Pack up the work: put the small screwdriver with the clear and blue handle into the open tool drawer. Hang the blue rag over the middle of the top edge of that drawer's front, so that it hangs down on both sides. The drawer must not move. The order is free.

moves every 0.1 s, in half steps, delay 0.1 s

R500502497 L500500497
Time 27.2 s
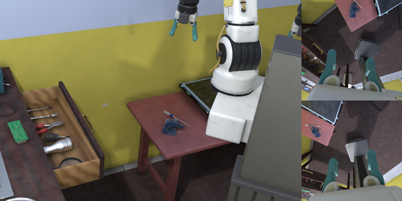C534 R645670592500600500595500467072e653581522 L544672604500600500595500468072e565577542

R500504497 L502502496
R502508496e500510503 L503510497e500510503
R503518497e500520503 L502518499e500520503
R502526499e500528503 L500526497e500528503
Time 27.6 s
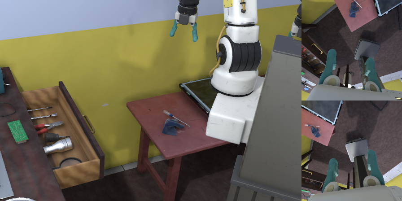C534 R645671592500600500595500467072e653582522 L544673604500600500595500468072e565577542

R500534497e500536503 L500532497e500534503
R500540497e500542503 L502540496e500542503
R502548496e501548504 L503548497e500546506
R503556497e501548507 L502554499e499548508
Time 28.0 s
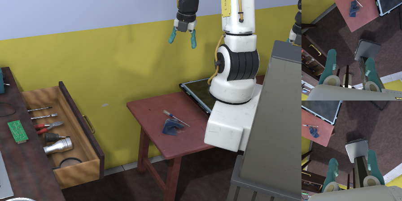C534 R645679592500600500595500467072e653589522 L544681604500600500595500468072e565584542

R502554496e501548507 L500552497e498546507
R500550497e500546506 L500550497e498546504
R500544497e500544503 L502544496e500544503
R502542499e500544503 L503540497e501544502
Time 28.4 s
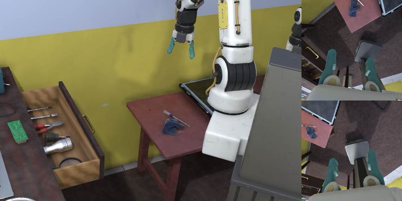C534 R645690592500600500595500468072e653598523 L544692604500600500595500468072e565594543

R503542497e500544503 L502540499e501544502
R502544496e500544503 L500544497e500544503
R500544497e500544503 L500544497e500544503
R502540499e500544503 L502540499e498544501
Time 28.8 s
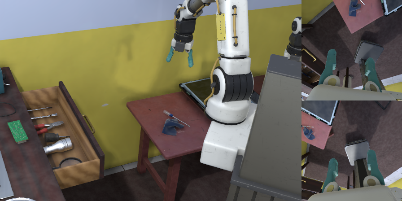C534 R645699592500600500595500467072e653607523 L544701604500600500595500468072e565602543

R502542499e500546503 L502542499e500544503
R500544497e500544503 L500542497e500544503
R500544497e500544503 L502542496e500544503
R500544497e500544503 L502544496e500544503
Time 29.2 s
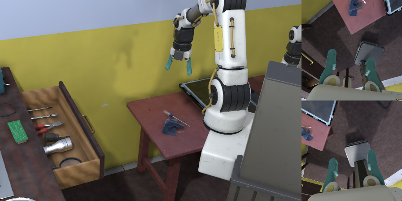C534 R645707592500600500595500467072e653616523 L544709604500600500595500468072e565611543

R502542496e500544503 L500544497e500544503
R502546496e500546503 L502546499e498546504
R502544499e500546503 L502542499e500544503
R502546499e501546504 L500544497e500544503
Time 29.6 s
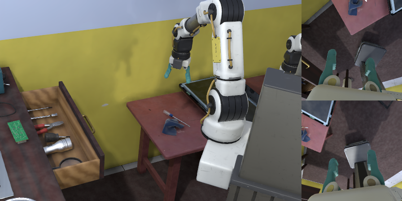C534 R645717592500600500595500467072e653625523 L544719604500600500595500467072e565620543

R500542497e500544503 L500542497e501542502
R500542497e500544503 L502542499e500544503
R502542499e500544503 L502542499e500544503
R502544499e500544503 L500542497e500544503
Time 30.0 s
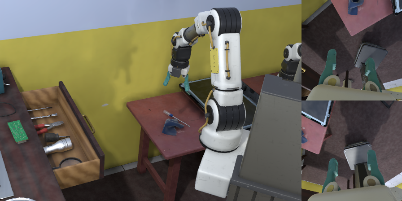C534 R645725592500600500595500468072e653634523 L544727604500600500595500468072e565629543

R500544497e500544503 L502544496e500544503
R500542497e501544502 L503542497e501544502
R500544497e501544502 L502544499e500544503
R503544497e500544503 L502542499e500544503
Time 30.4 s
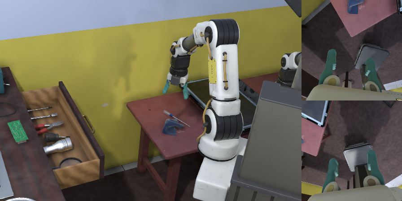C534 R645734592500600500595500468072e653643523 L544736604500600500595500468072e565638543

R503546497e500544503 L500544497e500544503
R502542499e500544503 L500542497e500544500
R500538497e500544500 L500538497e500542500
R500530497e500540497 L502530499e502540496
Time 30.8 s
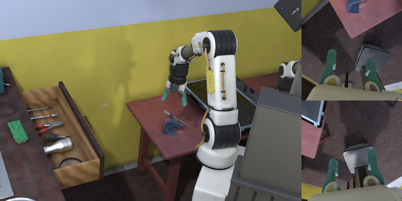C534 R645743592500600500595500467072e653652523 L544745604500600500595500468072e565647543

R500522497e502530499 L502520499e502530499
R502512499e501516502 L502512499e500516500
R502506499
L500504497
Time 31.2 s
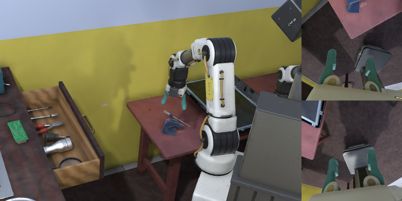C534 R645747592500600500595500468072e653658522 L544749604500600500595500468072e565653542

hold
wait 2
L502510511503512503469
L506518524507524508500
L509524535506532510500
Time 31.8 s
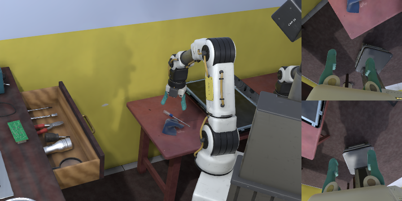C534 R645747592500600500595500467072e653658522 L544749605499600500594501465072e565654543

L510526539508536512500
L509528540508536512500
L509528540508538515500
L509528537506538516500
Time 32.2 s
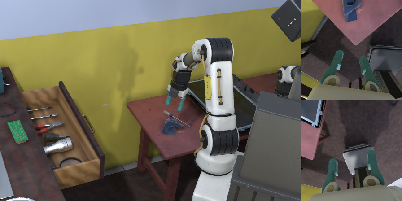C534 R645747592500600500595500468072e653658522 L546755613493600506582509443041e565656548

L510526539506536516500
L510526539505536514500
L507526539505536514500
L509528540503536516500
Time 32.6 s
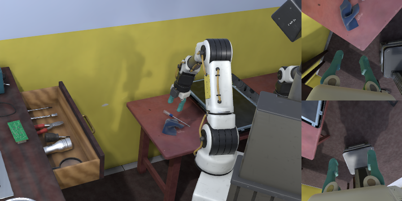C534 R645747592500600500595500467072e653658522 L548760622485598512563519424041e566660554

L509526540503536519500
L509526537503536519500
L507526539502536517500
L509526540500536518500
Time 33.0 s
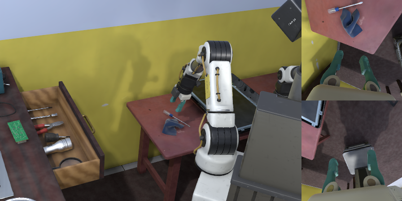C534 R645747592500600500595500467072e653658522 L549766630477596518538526411041e568665561

L509526540500536518500
L509526537499534520500
L509526540500534521500
L509524540499534523500
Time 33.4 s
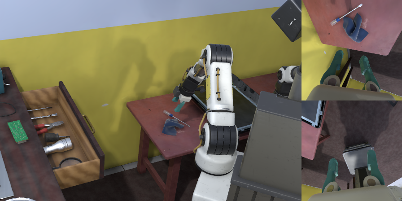C534 R645747592500600500595500467072e653658522 L551771639470592524511528405041e571672567

L507524539497534521500
L509526537496532522500
L510526539497532524500
L510526539497532524500
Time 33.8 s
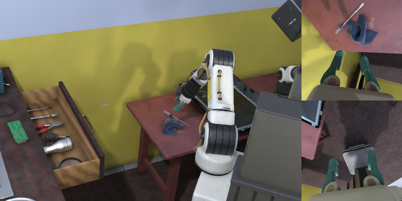C534 R645747592500600500595500467072e653658522 L553777647463588530484525405041e576679573

L507524539496532522500
L507524539494532524500
L509524540493532525500
L509526540493530525500
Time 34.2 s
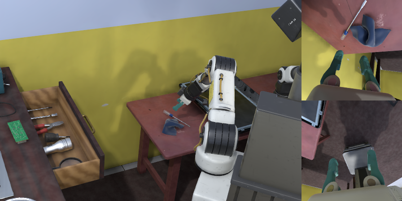C534 R645747592500600500595500467072e653658522 L554781655457584535462518409041e579688577

L508524536494528524500
L508520530494524521500
L506514522496518517500
L503508513498510510500
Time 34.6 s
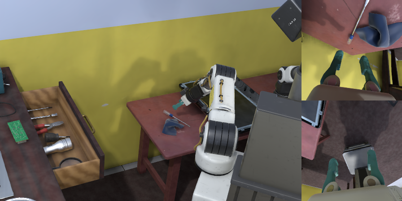C534 R645747592500600500595500467072e653658522 L556787664451577540440503420041e582699580

hold
hold
hold
hold
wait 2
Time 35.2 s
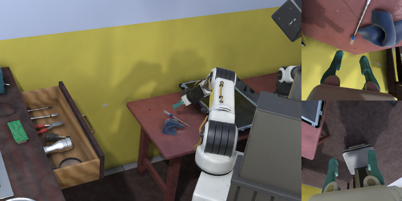C534 R645747592500600500595500467072e653658522 L557788666449576541436500423041e582702581

L500500494
hold
L500498497
hold
L500504500500500500488
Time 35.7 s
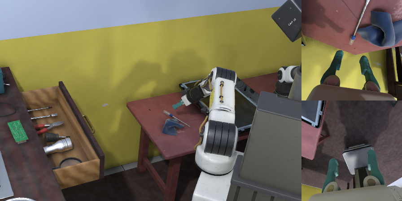C534 R645747592500600500595500467072e653658522 L557788665449576541436500423041e582701581

L488522508
L478542517
L470552521
L472554522
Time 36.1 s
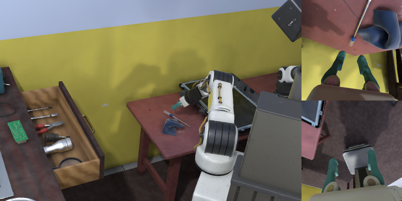C534 R645747592500600500595500467072e653658522 L554792667449576541437499423029e580707582

L476552518
L482548510
L490542506
L496534501
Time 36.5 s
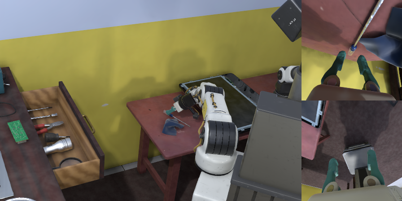C534 R645747592500600500595500467072e653658522 L549803672449576541437499422029e575724582

L499520498
hold
hold
L500504497500500500490
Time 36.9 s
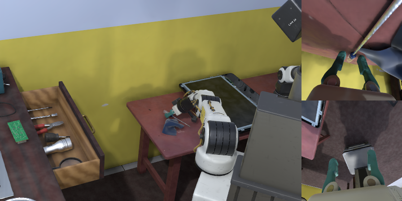C534 R645747592500600500595500468072e653658522 L549807672449576541437500423028e574731581

L500504497500500500490
L500504497500500500490
L499504496501500502490
L498504494501500502482
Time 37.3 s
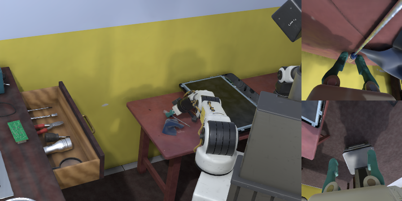C534 R645747592500600500595500467072e653658523 L549807673450576541437500423016e574732581

L498504494500500500500
hold
hold
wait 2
L506468492
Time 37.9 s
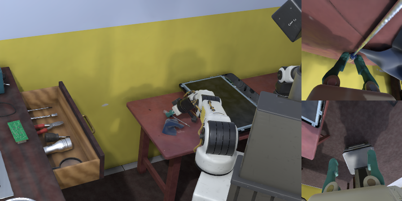C534 R645747592500600500595500468072e653658522 L549807672450576542436500423013e575731581

L509432486
L507400478500498500500
L496396469499494498500
L479398458500490494500
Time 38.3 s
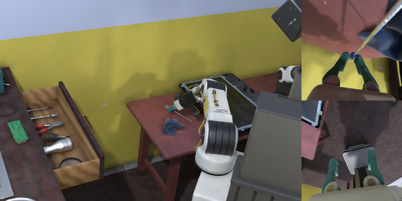C534 R645747592500600500595500467072e653658522 L550796670450575542437501423013e577713583

L459410448501486492500
L443424441501482492500
L432434438501480492500
L426440434501480492500
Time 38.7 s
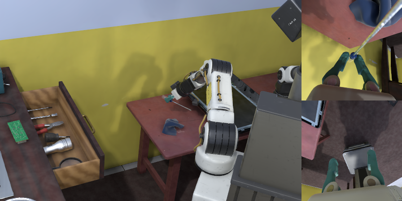C534 R645747592500600500595500467072e653658522 L542777661450578539444505418013e576690578

L425440433501480489500
L425440433501478489500
L423440434501478492500
L423442434501478492500
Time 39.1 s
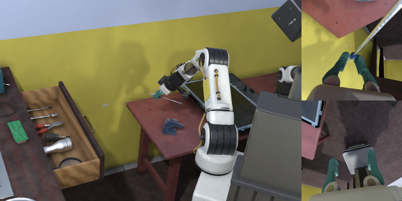C534 R645747592500600500595500467072e653658522 L527765648451581532456509410013e568675570

L426442434501478492500
L425440433502478493500
L425440433502478493500
L426440434502478493500
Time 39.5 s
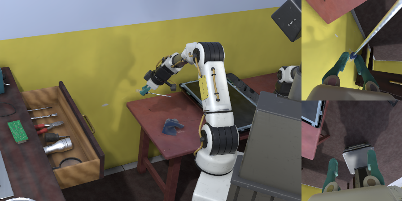C534 R645747592500600500595500467072e653658523 L511753635451583526471512405013e561666560

L426442434502478493500
L424442431502478493500
L426444432500478494500
L428448427500478494500
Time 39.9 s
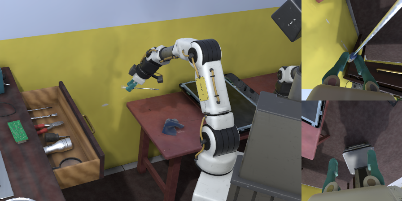C534 R645747592500600500595500467072e653658523 L498742623452585520485515402013e556660550

L429454422502478496500
L430462418502480496500
L433468412502480496500
L438474408500480497500
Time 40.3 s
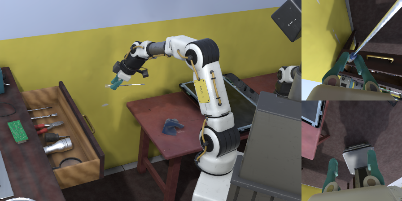C534 R645747592500600500595500467072e653658523 L481731606453587513503516401013e552657543

L441482406500482497500
L443490401500484497500
L447496397500484497500
L451500396502484499500
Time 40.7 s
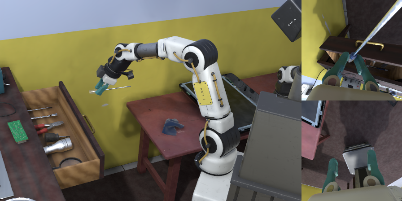C534 R645747592500600500595500467072e653658523 L468727586454588507516516403013e550655536

L453502398502484499500
L451504396502484499500
L451506396502486499500
L454504396500486500500
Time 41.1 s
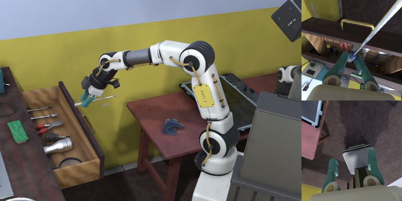C534 R645747592500600500595500467072e653658523 L457727565454589503527517405013e547654531

L453504395500486500500
L453504398500484500500
L454506399500486500500
L463502418500488500500
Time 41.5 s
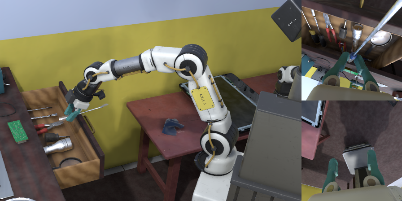C534 R645747592500600500595500467072e653658523 L447728544455589499537517409013e542656527

L473502436500492500500
L485502465
L497502487501498502500
hold
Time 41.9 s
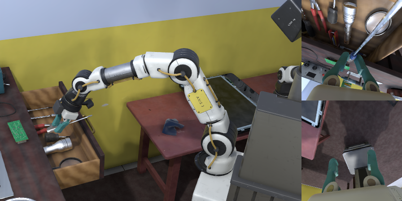C534 R645747592500600500595500467072e653658523 L441728531456590496542517411013e538658524

L502500499
L499504498
L494530500500500497500
L489556499502502493500
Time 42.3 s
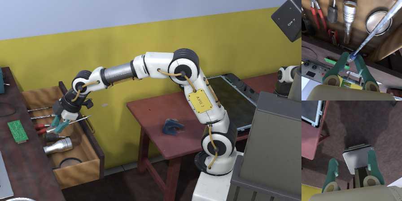C534 R645747592500600500595500468072e653658523 L440729531455589496543518411013e538658524

L480566496500502494500
L475562490
L467552484497498505500
L463544479494498511500
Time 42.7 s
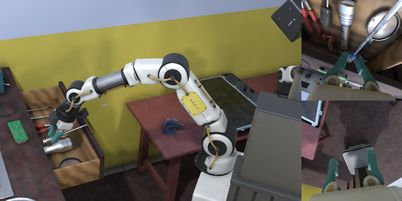C534 R645747592500600500595500467072e653658523 L436741530459591496543516411013e530664525

L470536481492498515500
L481532487490498516500
L492530494490496516500
L497526497490496516500
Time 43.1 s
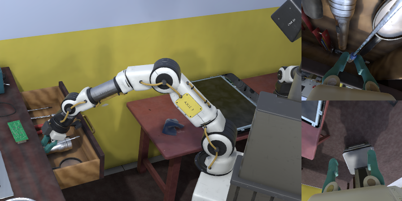C534 R645747592500600500595500467072e653658523 L430749527451587491543515411013e525669527

L503526497490498516500
L503526497490498516500
L502528499493498514500
L502534499494498511500
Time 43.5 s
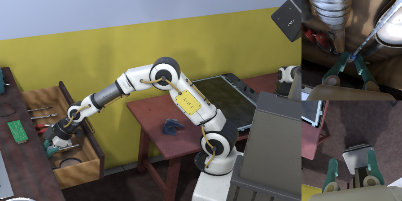C534 R645747592500600500595500468072e653658523 L430754527442580484543514411013e526671534

L502534499495498510500
L503530500
L504520499498500504500
hold
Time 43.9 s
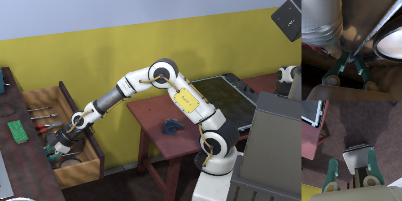C534 R645747592500600500595500467072e653658523 L430761527437575481543514411013e525675541

hold
hold
L500500497502500499510
hold
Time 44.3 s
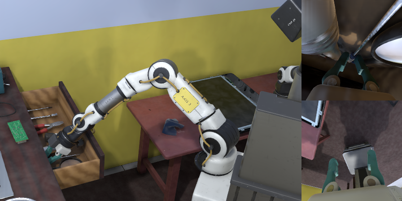C534 R645747592500600500595500467072e653658523 L430762527436575481543514411013e525676542

hold
hold
hold
hold
L503484500500500497500
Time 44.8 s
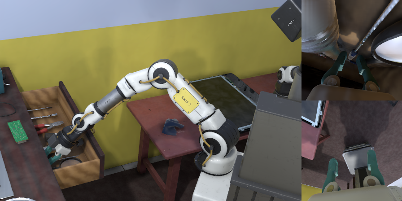C534 R645747592500600500595500467072e653658523 L430762527437575481543514411023e525676542

L507454502500500494500
L511430506502500490500
L516422510502500487500
L523422523505498488500
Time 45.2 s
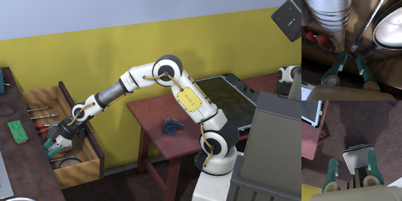C534 R645747592500600500595500467072e653658523 L432752528440578482544512411023e528670538

L534426545509494492500
L544436565512490495500
L552450580511486498500
L554462588513482499500
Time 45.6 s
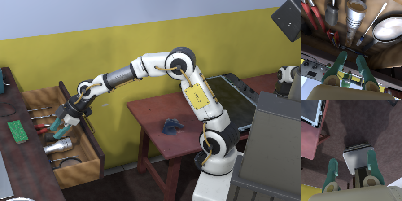C534 R645747592500600500595500467072e653658523 L438738536445582484547515413023e537662536

L555470593514482501500
L555482596517480501503
L553496600518480503500
L549506601520480504500
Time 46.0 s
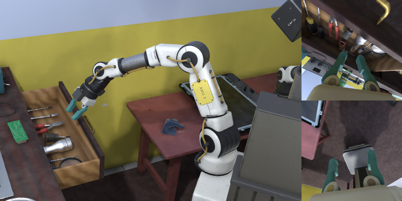C534 R645747592500600500595500467072e653658523 L450732558446583486559525423023e546659541

L549512601521480503500
L547516599521480503500
L549516601521482503500
L549516601521482503500
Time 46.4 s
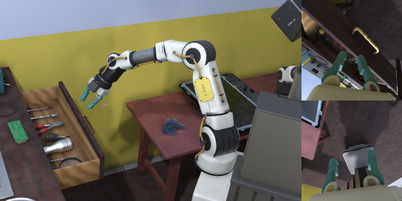C534 R645747592500600500595500467072e653658523 L460734580446583490568537437026e552660549

L550516600521480503500
L552520595523476501500
L558524593525474502500
L560528583525472502500
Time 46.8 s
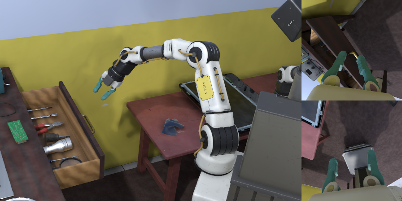C534 R645747592500600500595500467072e653658523 L471738600446584494577546455026e556665557

L562530573526472499500
L560532559524470497500
L559532546524470497500
L559534536523470496500
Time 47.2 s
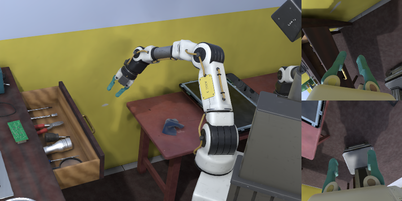C534 R645747592500600500595500467072e653658522 L482743614447585497583551478026e562670564

L558536526522470494500
L558538521522468494500
L557538519522468494500
L557538516522466494500
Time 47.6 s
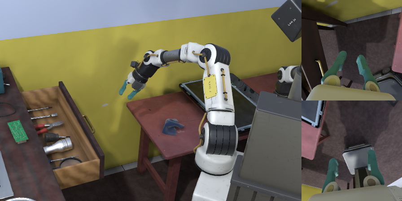C534 R645747592500600500595500467072e653658522 L494751621450587499586550506026e568672568

L557538516520468493500
L557536516520468493500
L557536516520468493500
L557538516520466493500
